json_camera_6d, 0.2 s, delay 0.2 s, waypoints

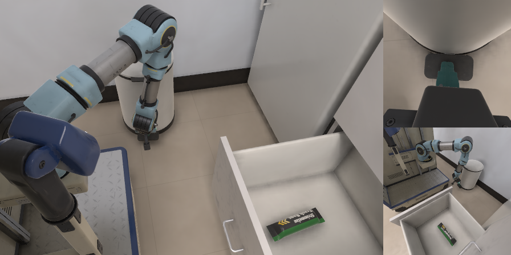R -196 28 1269, -10 22 97, 99 0 10, 0. Camera 1064, 3 -63 -77
{"arm": {"position": [-0.196, 0.028, 1.269], "rotation": [-0.023, -0.976, 0.216, 0.995, 0.000, 0.105], "gripper": 0.000}}

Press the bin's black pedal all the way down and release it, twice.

{"arm": {"position": [-0.196, 0.039, 1.283], "rotation": [-0.005, -0.977, 0.215, 0.996, 0.014, 0.089], "gripper": 0.001}}
